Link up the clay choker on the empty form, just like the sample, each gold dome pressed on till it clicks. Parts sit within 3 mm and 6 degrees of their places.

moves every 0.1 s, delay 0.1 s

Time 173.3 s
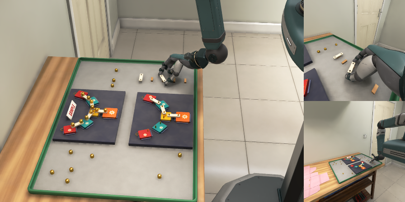C541 R507727549438575477465500594028t515517625i515576626m507543574e539603542

Rt500502499i500496499
R500500500501499499500t500503499m500500499
R499499500503496494500
R498498500505491488500m500500498
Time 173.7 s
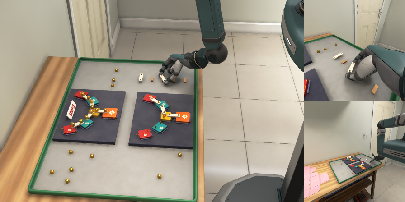C541 R507727549439576477465500594025t515519625i515572626m507543574e539603542

R497498500507488484500
R497498500508486484500
R496498500509484484500
R496499499510482485500
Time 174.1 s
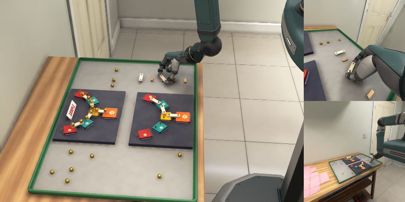C541 R506727549458588477451500587024t516519624i515573626m507543572e539595541

R497499499511481486500
R497499498511479487500
R497499498512478487500
R497499498513476488500
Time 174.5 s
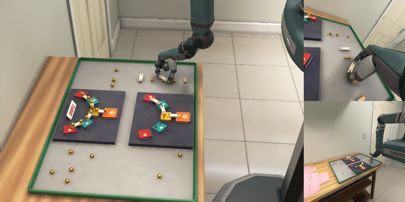C541 R506727549482597483430500571024t516519624i515573626m507543572e540589540

R497499498515475490500
R498500497515474491500
R498500496516475493500
R499500496516475494500
